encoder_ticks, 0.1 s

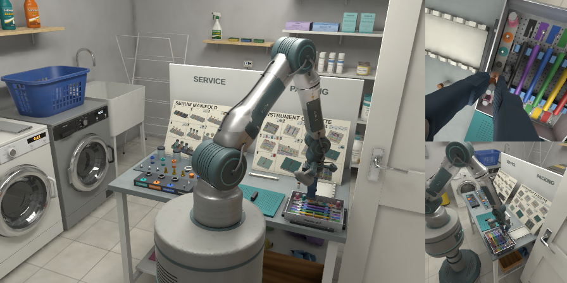R joints 2 38 119 27 14 -147, 540 7 55, 18 10 -98, -85 -49 -21, 13. Torso joints 267. Base. Camera -596 -723 786, 59 71 -37, 77 -63 2
2073,2484,3400,2350,2207,372,13,267,0,0,2048

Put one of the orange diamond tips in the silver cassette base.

2072,2499,3394,2358,2202,364,11,267,0,0,2048
